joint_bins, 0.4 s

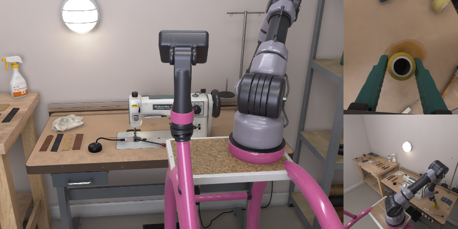R joints 29 53 20 124 52 -35 155, 744 -239 79, 39 -22 -89, -50 -87 0, 41. Camera -789 278 822, 91 -9 -40, -10 -100 0

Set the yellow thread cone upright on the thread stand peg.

128 125 129 130 128 127 129 118
